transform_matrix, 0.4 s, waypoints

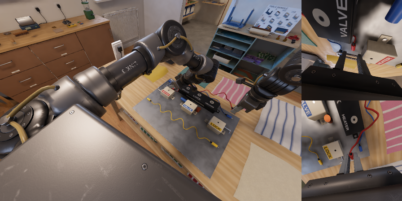R 572 -177 115, 6 6 -100, 96 -29 4, 12. L 639 179 49, 25 53 -81, -94 32 -9, 33. Base. Camera 113 40 560, 51 32 -80, 53 -85 0
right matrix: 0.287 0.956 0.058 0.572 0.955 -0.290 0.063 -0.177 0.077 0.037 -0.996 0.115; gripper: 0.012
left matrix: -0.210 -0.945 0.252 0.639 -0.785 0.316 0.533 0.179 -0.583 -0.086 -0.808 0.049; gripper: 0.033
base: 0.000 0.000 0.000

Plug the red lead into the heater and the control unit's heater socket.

right matrix: 0.287 0.956 0.057 0.572 0.955 -0.290 0.064 -0.178 0.078 0.036 -0.996 0.115; gripper: 0.000
left matrix: -0.100 -0.987 0.129 0.642 -0.803 0.157 0.575 0.174 -0.587 -0.046 -0.808 0.032; gripper: 0.024
